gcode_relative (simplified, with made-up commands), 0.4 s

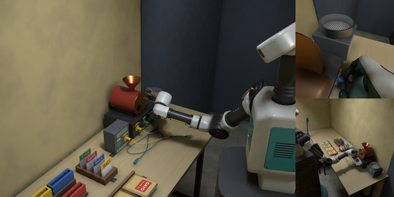R 517 -559 862, 49 0 -87, -32 -93 -17, 1, tips 17 36 106, 18 58 109, 6 46 61, -10 44 55, -23 42 50. Base. Camera 224 895 1782, 19 -86 -47, -98 -22 0

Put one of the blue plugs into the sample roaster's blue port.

G91 G1 X-0.6 Y-0.4 Z0.4 A0.0 B0.0 C0.0 S5.4
M100 (thumb) -1.7 -18.8 9.7
M100 (index) -3.9 23.1 11.3
M100 (middle) 0.0 -1.0 1.3
M100 (ring) 0.1 -1.2 1.6
M100 (little) -0.3 -1.2 1.1
